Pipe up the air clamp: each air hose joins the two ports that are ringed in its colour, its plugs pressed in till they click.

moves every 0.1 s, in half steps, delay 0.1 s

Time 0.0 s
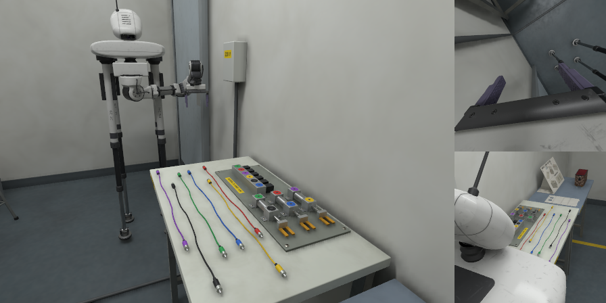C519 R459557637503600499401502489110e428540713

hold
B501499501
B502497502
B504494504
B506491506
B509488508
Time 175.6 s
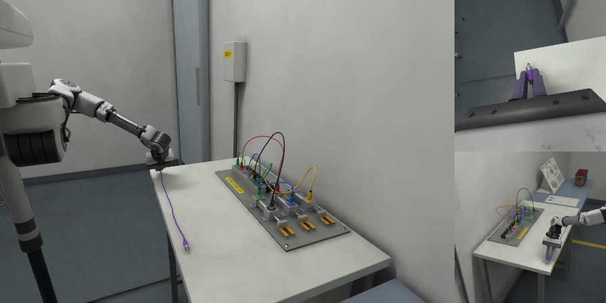C519 R429607518478574563590491542012e362522475

R584448493497476447500
R593450492494474447500
R597450492492474448500
R599450491491474449500e525528513
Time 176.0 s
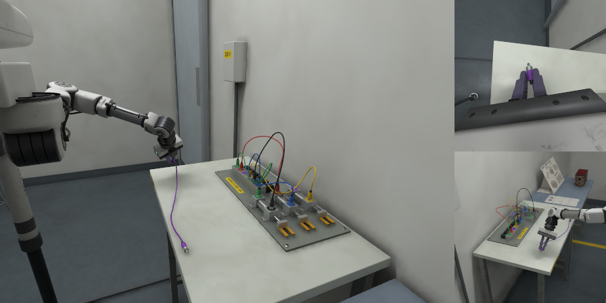C519 R445596517496580560574462555012e360525475

R599456488486472449500e536530515
R602464484485470450500e537536517
R602480477483470451500e547548517
R603494471483470451500e553552516
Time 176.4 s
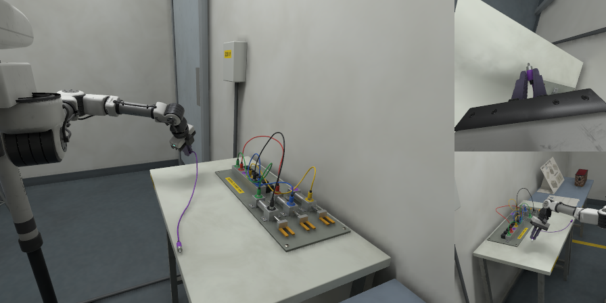C519 R465587514514583554544446572012e367531479

R606506465481470453500e554558513
R605510460480472454500e551562510
R603504460477472453500e554562506
R601496461475472454500
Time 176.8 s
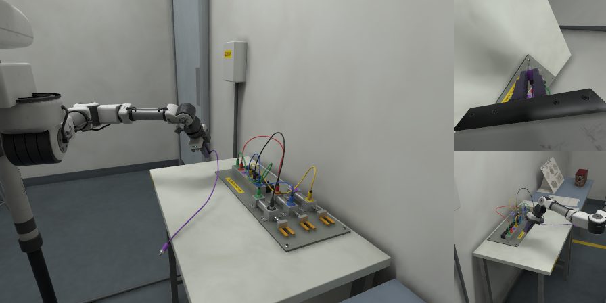C519 R487587507532582547510448585012e378543481

R599490462473474455500
R597488466472476456500
R591494475468478459500e547556491
R585506483467480460500e540556488
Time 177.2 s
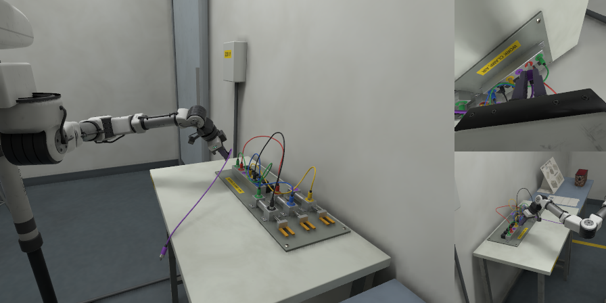C519 R507585500549578539479467592012e389555481

R569522493468484466500
R553536501475488473500
R535536506484492482500
R522530505491496489500
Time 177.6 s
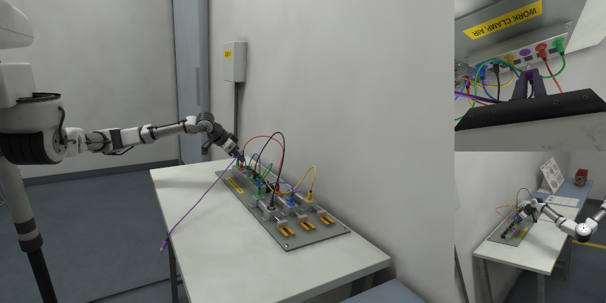C519 R522589498563571530463494593012e396566478

R509518503
R502512503
hold
hold
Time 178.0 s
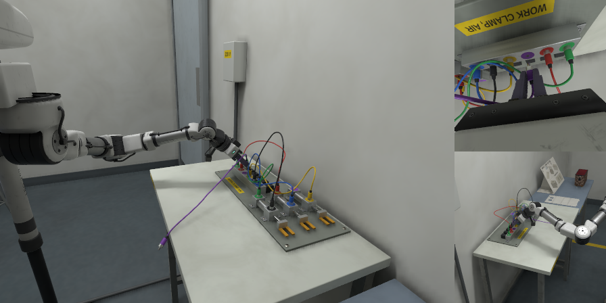C519 R525594499566569528461500592012e397571477

hold
hold
hold
hold
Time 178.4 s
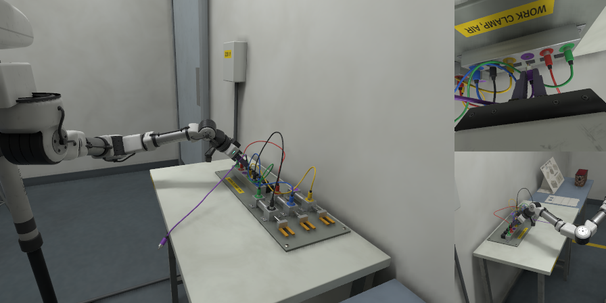C519 R525594499566570528461500592012e397571477

hold
hold
hold
hold
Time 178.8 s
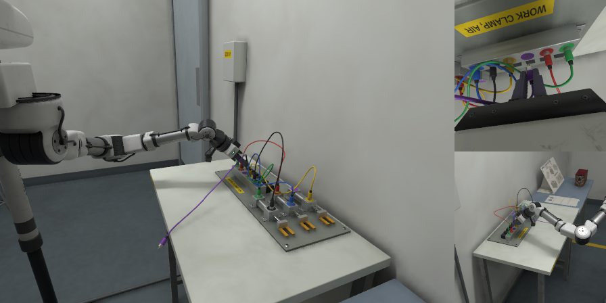C519 R525594499566570528461500592012e397571477

hold
R500506500
R499512498499500498500
R499516498
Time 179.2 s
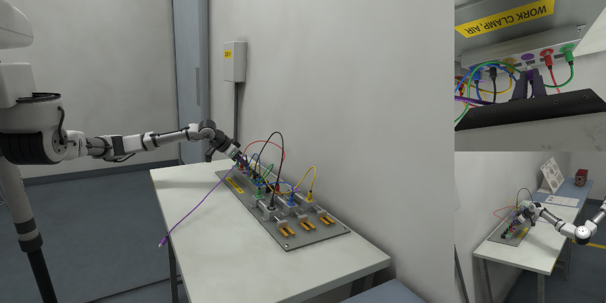C519 R525595499566569528461500592012e397571477

R499518498
R500522500
R500524500
R502526499e498508497
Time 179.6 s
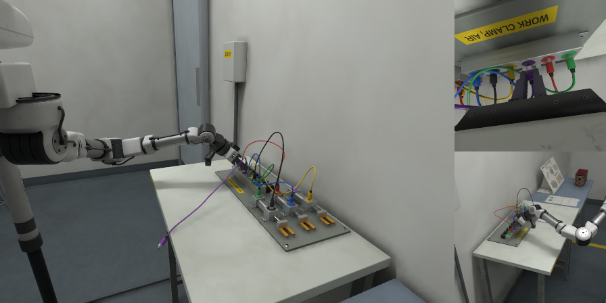C519 R524598499567569528461501592012e397574476

R502532499e498508497
R502534499e501508497
R502536499
R502520499
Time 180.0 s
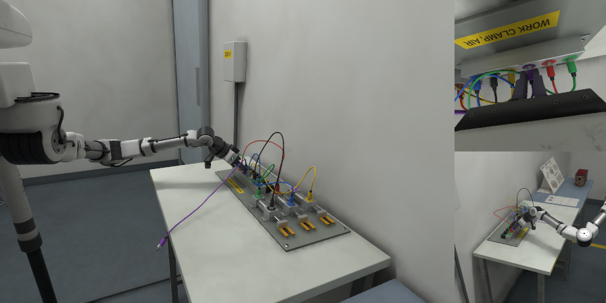C519 R524600499568567528461500592012e396575475

R502508499
R502502499
R502498499
hold
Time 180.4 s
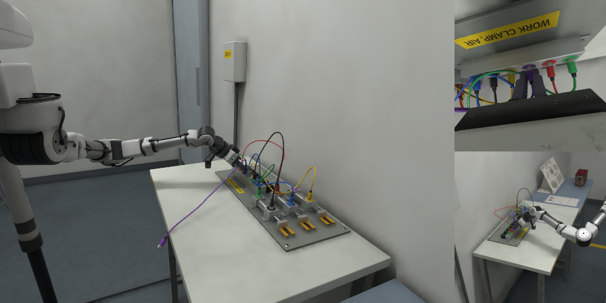C519 R524600499567569528461501592012e396575475

hold
R500496500500500500516
hold
hold
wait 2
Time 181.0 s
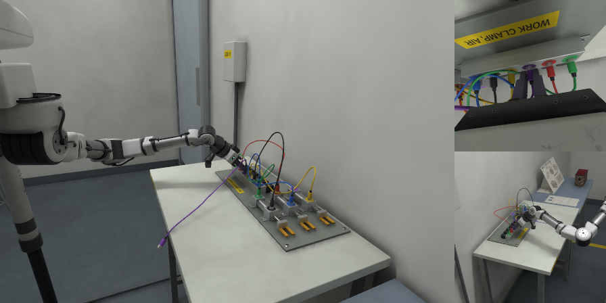C519 R525600499567569528461500592012e396574476

hold
R496500498
R490492495
R479478490
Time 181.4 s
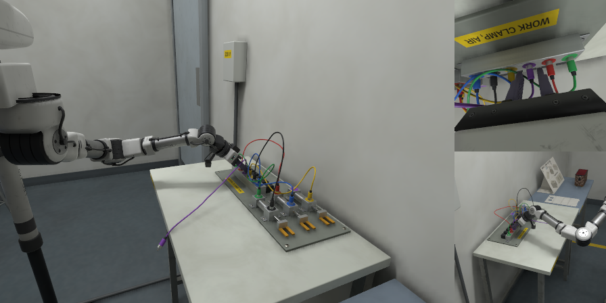C519 R524599499567569528461501592028e396574476

R465462487
R454450484e459480507
R449440480e455474508
R449434480e458472508
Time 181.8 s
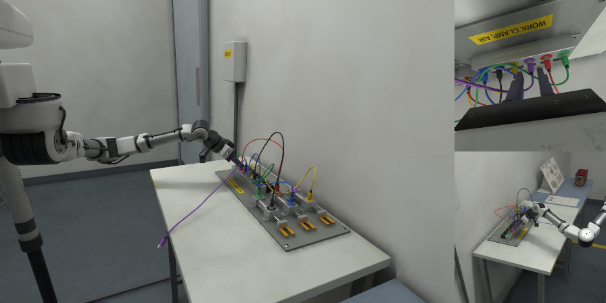C519 R518592496567569528461500592028e391572476

R452432481e461474506
R460442486e470476505
R472458490e479480504
R481478486497502499512
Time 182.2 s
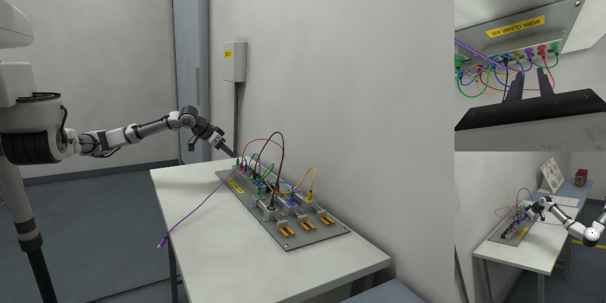C519 R508579492567569528461500592028e383567478

R485494476496502500500
R480506458489502502500
R470514436477504505500
R461516418464506511500e484510494
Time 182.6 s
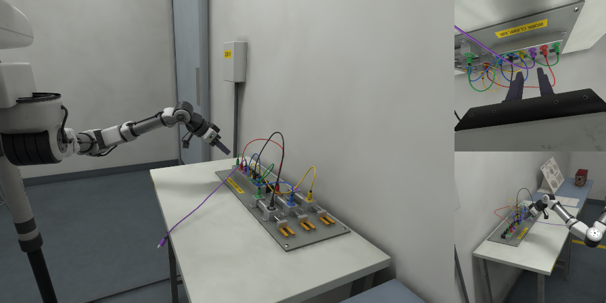C519 R504577487567570525462504592028e380567478

R455518408453506516500e490508495
R451518403449504524500e499504498
R448520398450504530500e506502501
R445520393455502534500e511496502
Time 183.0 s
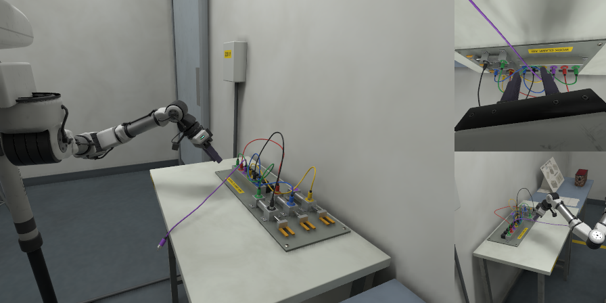C519 R495581469559580500463527589040e378569476

R440520389460500538500e514498503
R438520385465498542500e522494505
R437520384471496543500e523492506
R435520385475496542500e523492506
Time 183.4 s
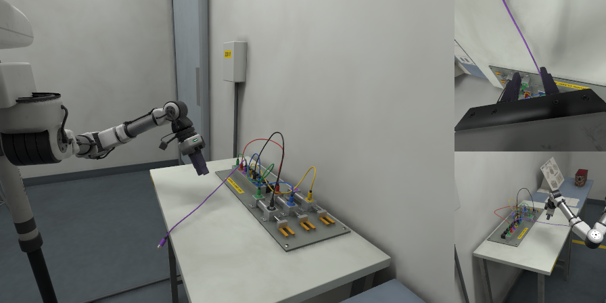C519 R484585447538589476454541579040e380569477

R436520386478496540500e527496504
R434520390481494541500e528498503
R432522394484494541500e530500502
R431532409488494541500
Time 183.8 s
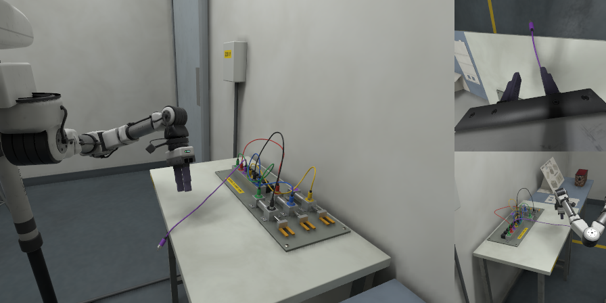C519 R471589424514592463440538571040e385568478

R433544429493496538500
R447552455495496529500
R467550478498498518500
R486540493498500508500
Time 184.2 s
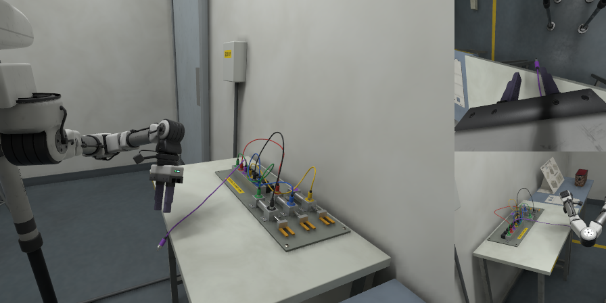C519 R458597409492590457430525566040e387570477

R496524498
R500510500
R500504500
hold
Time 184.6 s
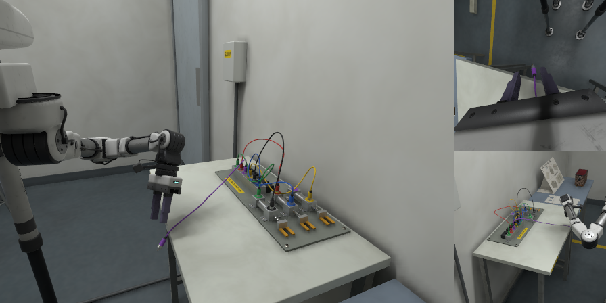C519 R456603408488589457429523566040e386573476

hold
hold
R501510497503500498496
R501522494507500496500
R500538493510502493500
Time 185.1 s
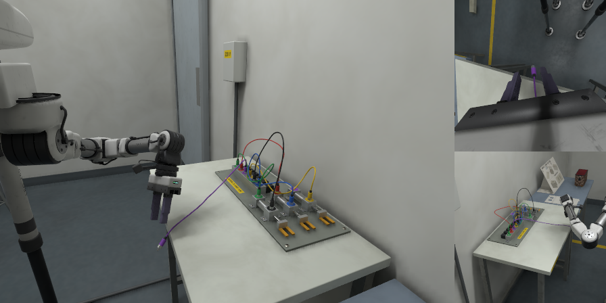C519 R456604408489590457429523566040e386573476

R501546490513502491500
R503548491513502491500
R505544492512500492500
R505540497
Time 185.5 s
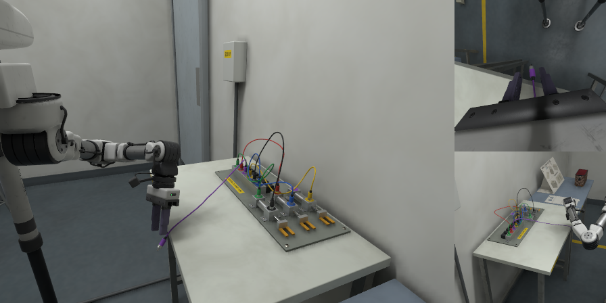C519 R456613406493593465431521569036e386575475

R506532498
R507524500
R504518500500500500464
Re503494501
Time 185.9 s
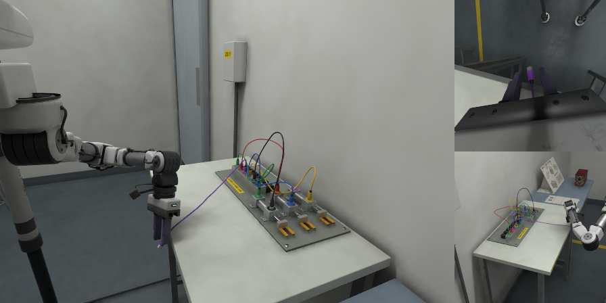C519 R457620406495594468431520569036e386578474

hold
R500500500
hold
hold
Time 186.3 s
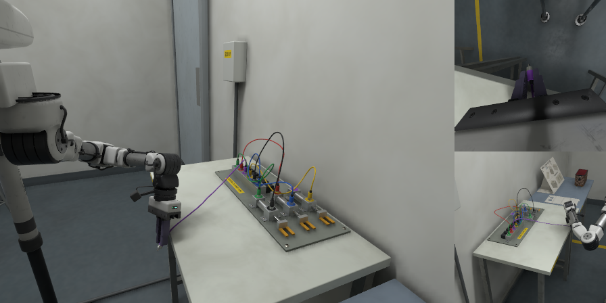C519 R458621406495595468431520569013e386577474

R500498500
R500486500
R503468501
R510438505502500499500
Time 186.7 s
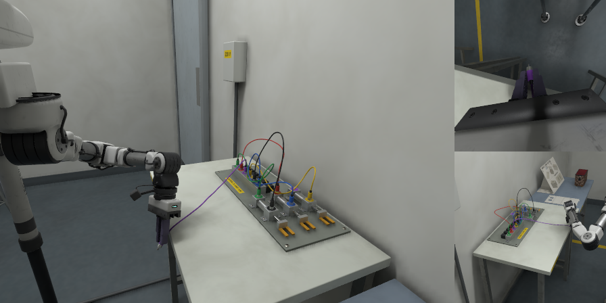C519 R457619405495594468431520569012e386577474

R521414510501498497500
R534396519501498497500
R546386523500496500500
R553382527501496502500e567428519
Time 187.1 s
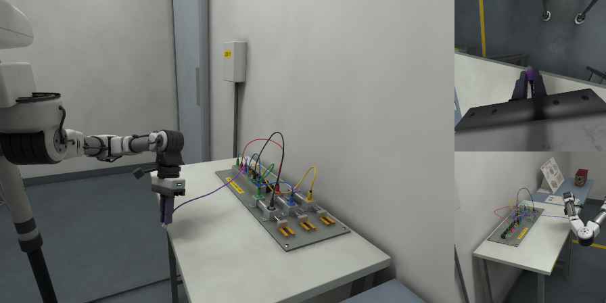C519 R463601408497595468431521569012e392571477

R556380528500496504500e566420517
R557380530500498504500e556388516
R557380530500498504500e551378510
R560384530500498507500
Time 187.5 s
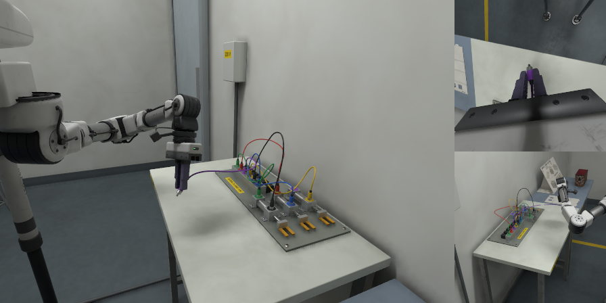C519 R474576414495595469429518568012e405553481

R563392531501496509500e547386491
R576410537501498509500e549386483
R589430545502498506500e552396474
R604452550502498506500e564422466
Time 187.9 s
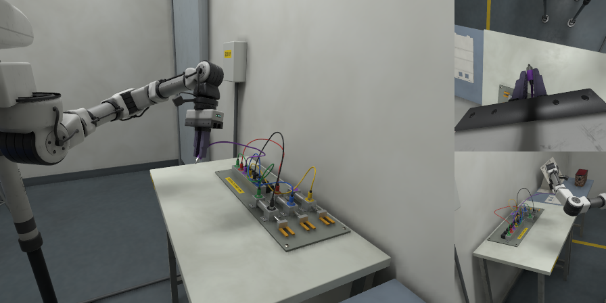C519 R488555420490595469427514567012e416529479

R615464557502496506500e574430457
R619468559503498505500e586452449
R617470560506498501500e595470444
R615472557509498499500e595482436
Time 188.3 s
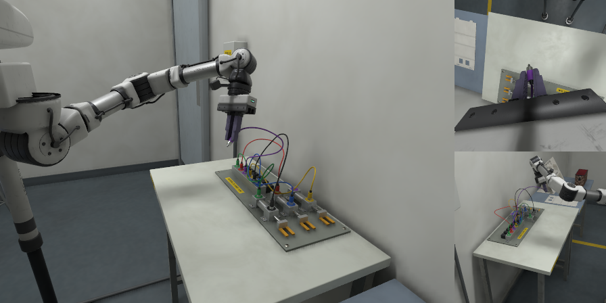C519 R511547431486594469425510566012e431516471

R612474556509498496500e594482428
R603474552513500494500e587482420
R592472550515500490500e578482418
R575472542517500486500e559480429
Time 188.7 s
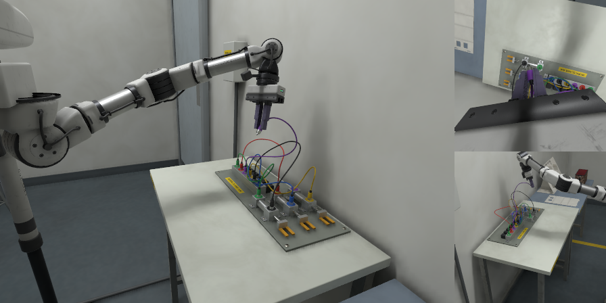C519 R532540442489596475425509566012e451512456

R560476537519500485500e541482442
R556494535524500482500e522488464
R559518536526500478500e513502487
R572562542528500477500
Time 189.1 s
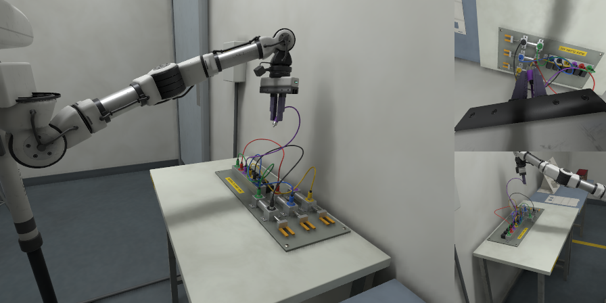C519 R545537450500599489426508567012e460508444

R584596546530500473500
R580624543535500473500
R567634538538500471500
R550638530540498469500e473548551
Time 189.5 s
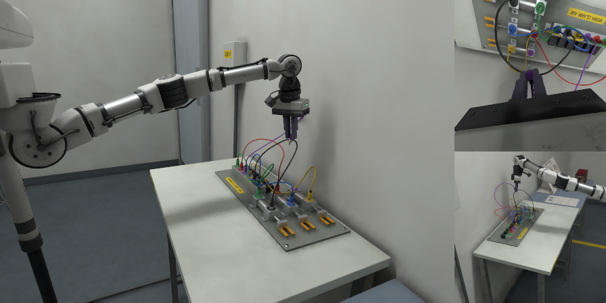C519 R561556458518598511427506568012e462515445

R536636522540498469500e474542545
R521630515538498473500e480542535
R513618508531498478500e490540521
R506592506521498484500
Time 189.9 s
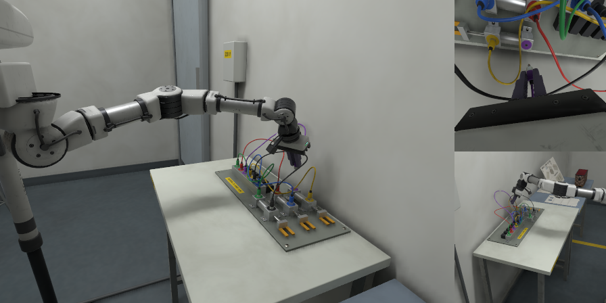C519 R568582463535586537426501568012e458524453

R501564502512498492500
R498536501
R500518500502500499500
hold
